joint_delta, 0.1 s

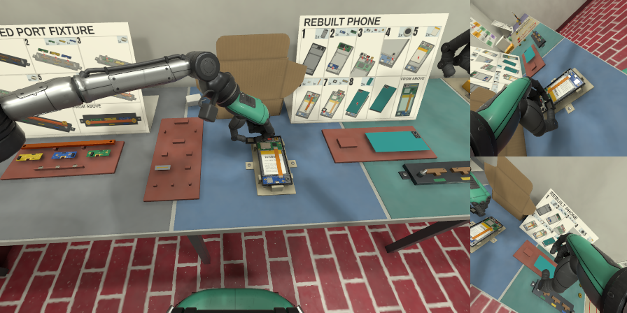R joints 134 95 -103 122 -92 76 -161, 434 -358 291, -1 0 -100, 98 17 -1, 24, tips 17 20 106, 16 73 108, 6 44 74, -10 40 66, -21 39 59. L joints 88 27 -90 86 104 -54 -39, 497 -40 88, 0 0 -100, 0 100 0, 12, tips 18 -27 107, 17 -65 108, 6 -44 69, -10 -41 61, -21 -40 56. Torso joints 233. Base. Head 0 45. Camera 139 0 495, 60 0 -80, 0 -100 0

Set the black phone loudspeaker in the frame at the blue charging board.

R502507502503501502497499t500500500i500501500m500500500r500500500l500500500 L503501498507496501507497t500498499i500504499m500500500r500500500l500500500 B496497500 E500499
